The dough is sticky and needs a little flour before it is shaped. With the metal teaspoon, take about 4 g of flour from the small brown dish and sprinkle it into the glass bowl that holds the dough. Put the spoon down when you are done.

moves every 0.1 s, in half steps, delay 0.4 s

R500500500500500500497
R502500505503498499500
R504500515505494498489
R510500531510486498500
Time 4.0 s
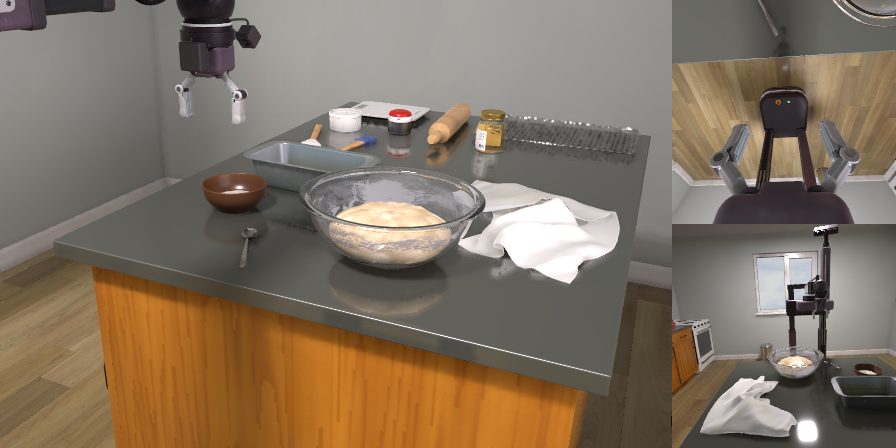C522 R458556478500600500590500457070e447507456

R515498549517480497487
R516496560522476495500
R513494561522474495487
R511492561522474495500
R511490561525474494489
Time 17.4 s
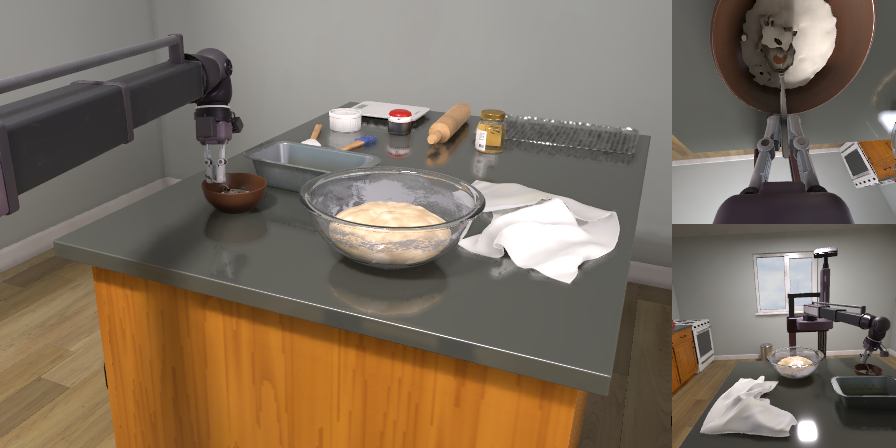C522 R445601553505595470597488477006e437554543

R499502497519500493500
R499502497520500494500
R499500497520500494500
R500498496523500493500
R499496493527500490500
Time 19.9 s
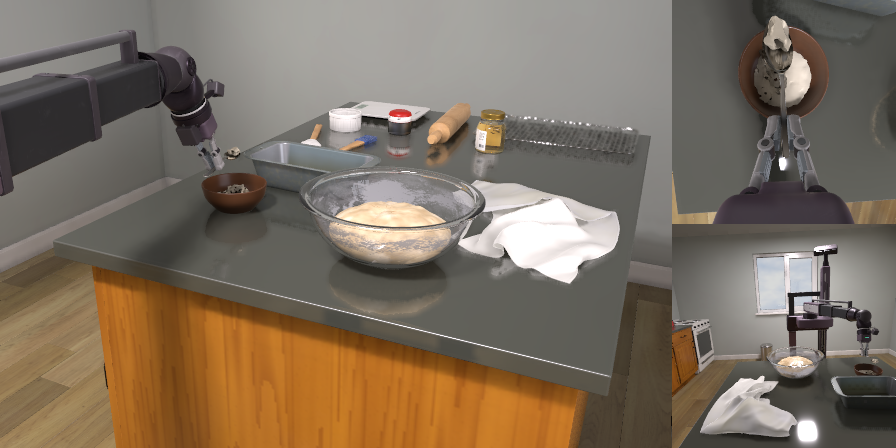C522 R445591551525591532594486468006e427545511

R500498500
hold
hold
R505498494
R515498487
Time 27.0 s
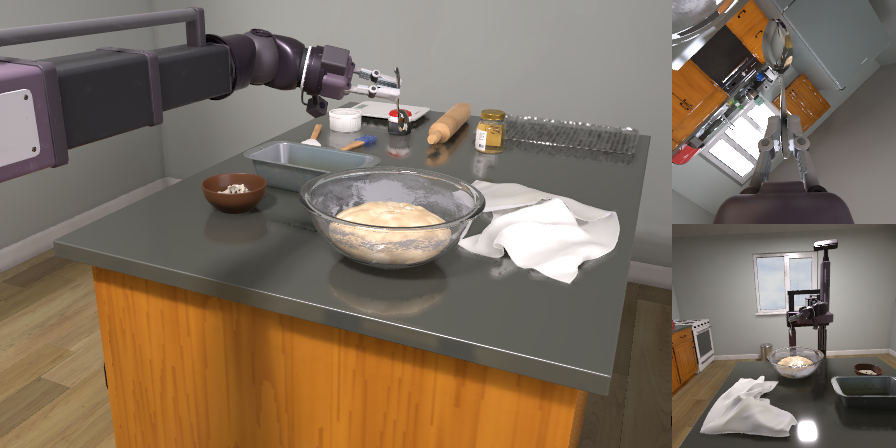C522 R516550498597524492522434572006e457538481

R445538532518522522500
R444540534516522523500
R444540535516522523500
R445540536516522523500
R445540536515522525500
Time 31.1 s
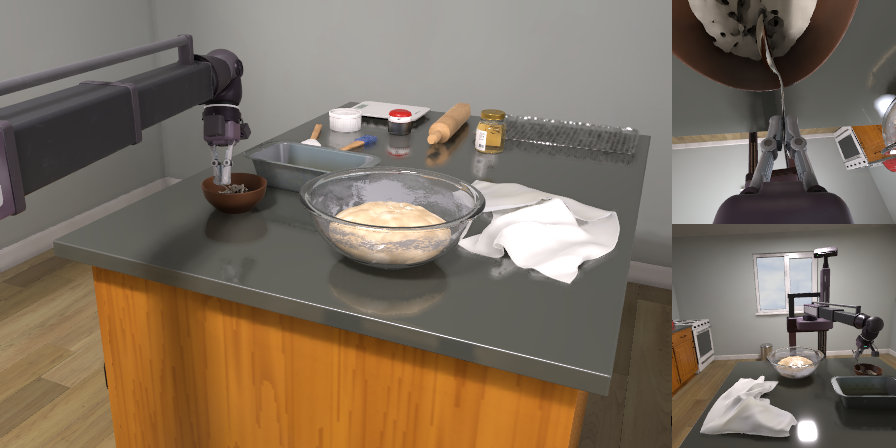C522 R450598543502591458597488479002e442554539

R505504518508500497500
R506506516512500497500
R504506515514500498500
R505508513515500496500
R504508511516500494500
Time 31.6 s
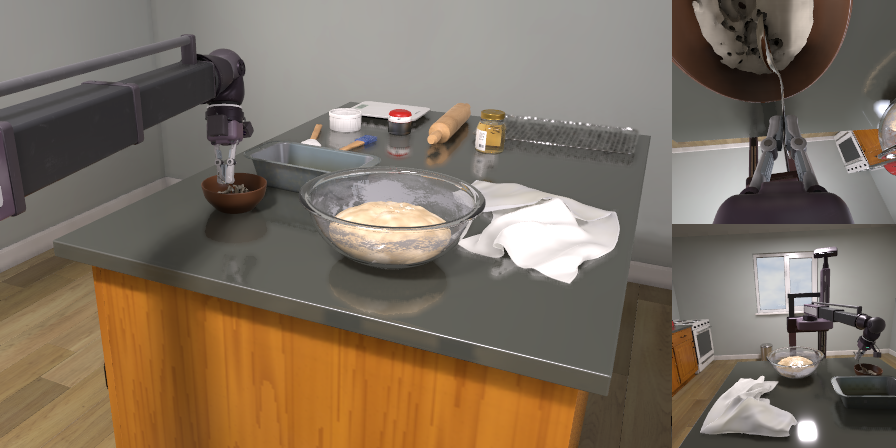C522 R451599547503592461597488479002e443554542

R502506505516500494500
R500506500518500495500
R498506499518500495500
R500504500518500495500
R500504500516500494500
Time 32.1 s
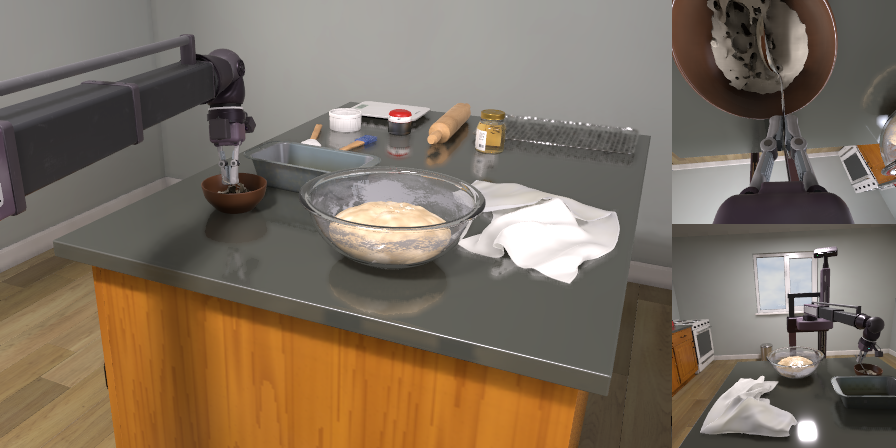C522 R452601551506596473596487477002e443554540

R500502500519500493500
R499500497520500494500
R500498496520500494500
R499498493523500493500
R499496493526500492500
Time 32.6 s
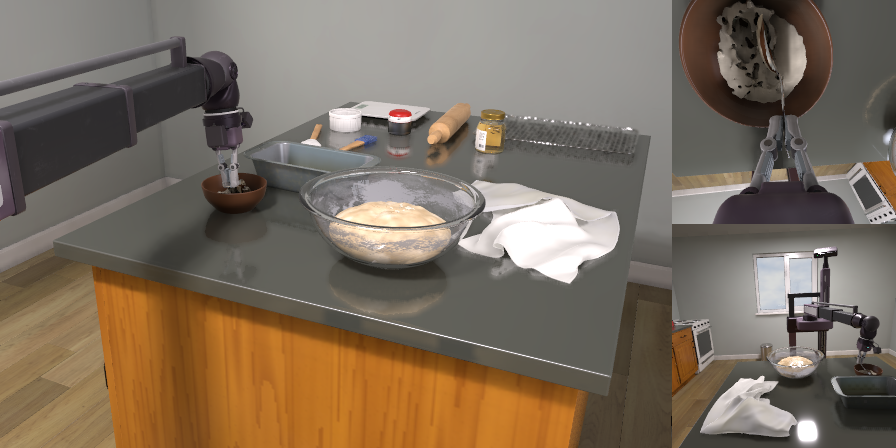C522 R452603551511599489596486475002e440554533

R497492492528500491500
R498488495529500489500
R497488496527500490500
R499488497522500495500
R501492498515500496500
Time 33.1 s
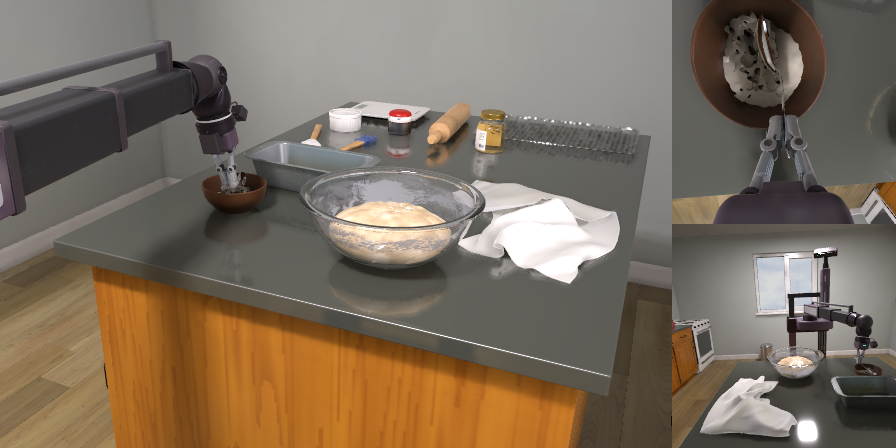C522 R452602550517598510595486472002e437554521

R500494500508500497500
hold
hold
hold
R504498486499500497500
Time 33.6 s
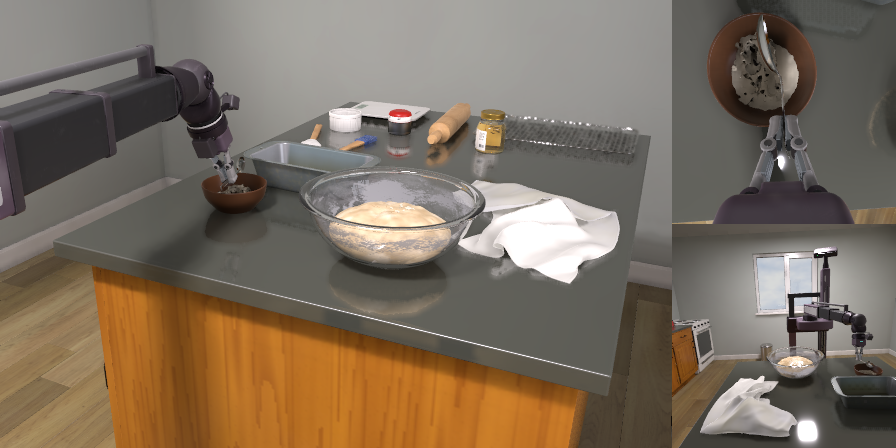C522 R451599549524592531594486468002e434554510

R506498469497500492500
R509494443494502484500
R512492422491504478500
R513488411490506475500
R513486411490506473500
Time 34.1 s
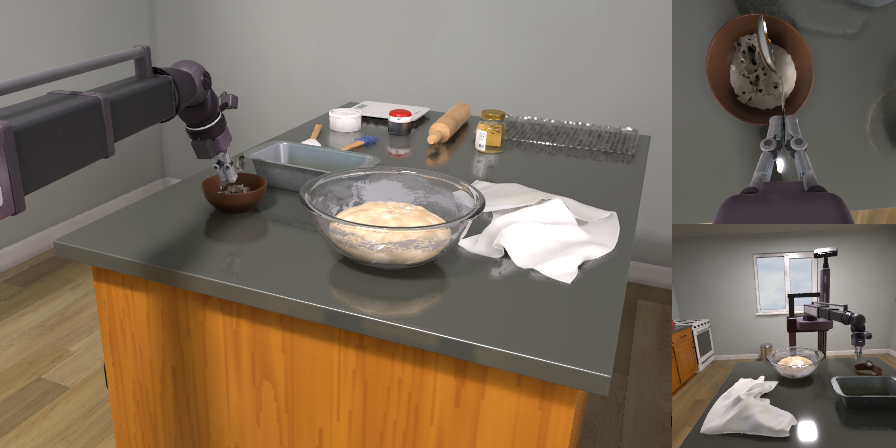C522 R452599546527591531593483468002e433554507

R513484411490504473500
R512482413490504475500
R511482421491504478500
R508484435491504481500
R506488454493504486500
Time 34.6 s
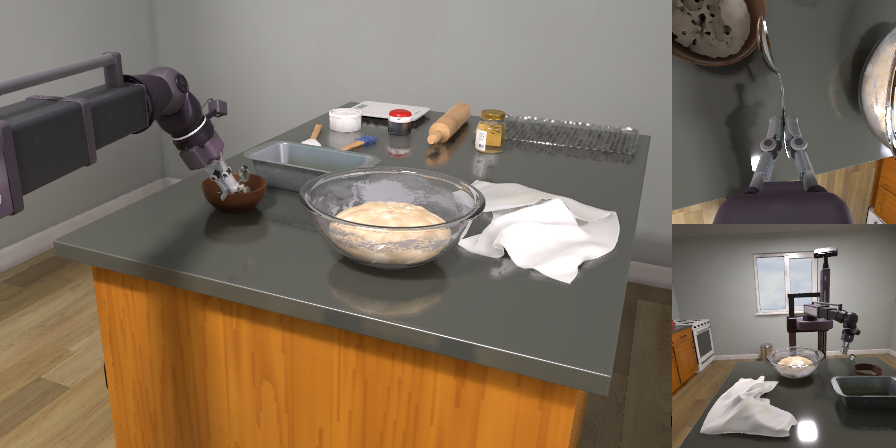C522 R455596525546586523587462467002e427554492

R504492473497502492500
R501496489
R499498497498500499500
R500500500
R500500500500500500500
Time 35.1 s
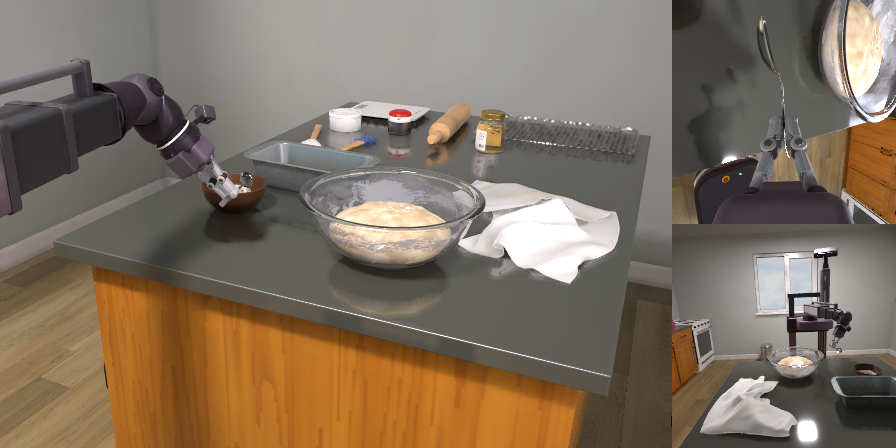C522 R458592507561578515577446468002e422554476

R500500500
R500508500e500510500
R500524500e500524500
R500540500e500538500
R500550500e504544502
R500558500e505544503
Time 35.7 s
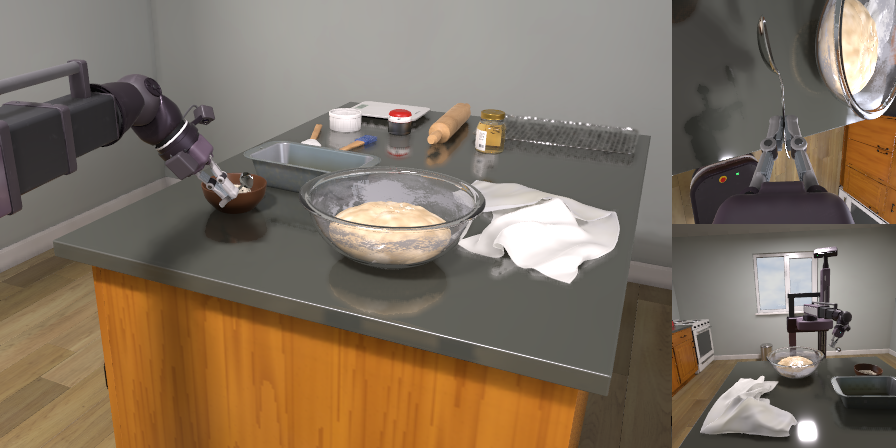C522 R458592506562577515577445468002e422555475

R500554500e504544502
R500552500e502542501
R500550500e500542500
R500548500e500542500
R500538500e496542500
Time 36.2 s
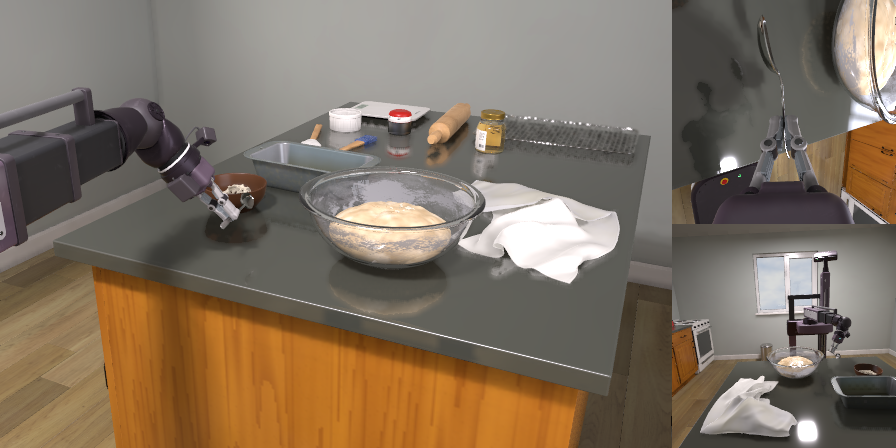C522 R458604506560578515578446468002e422567475

R500522500e496526498
hold
hold
hold
hold
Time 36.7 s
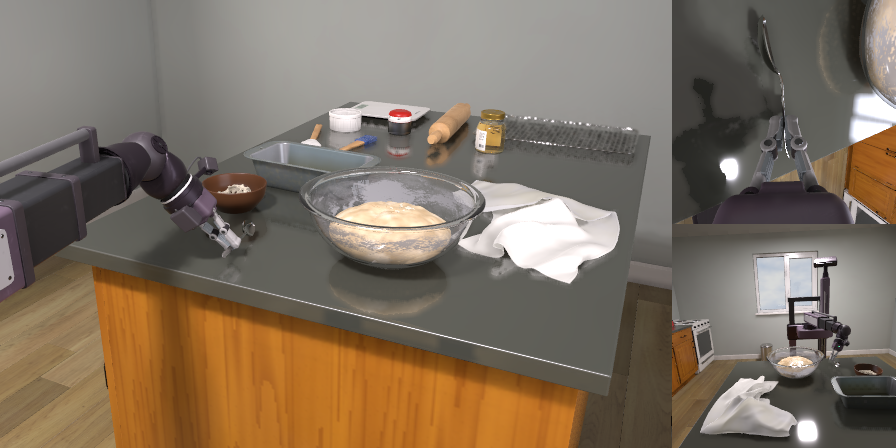C522 R458615506562577515577445468002e421578475

R500500500500500500510
R500500500500500500508
hold
hold
hold
